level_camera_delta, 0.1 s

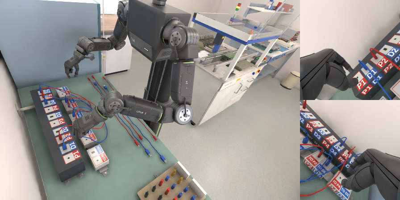R -360 571 795, -3 100 -7, -70 -7 -71, 10, tips 12 23 104, 12 55 105, 6 36 62, -9 34 55, -18 33 50. L -180 559 394, -17 98 -5, 87 17 47, 6, tips 12 -26 104, 13 -53 105, 6 -36 62, -8 -34 55, -18 -33 50. Base. Camera 743, 12 64 76, 98 -18 0

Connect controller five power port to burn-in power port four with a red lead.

R509523558517506518499t500500500i499501500m500500500r500500500l501500499 L561520521480493492501t500500500i500500500m500500500r500500500l501500499 B500500500
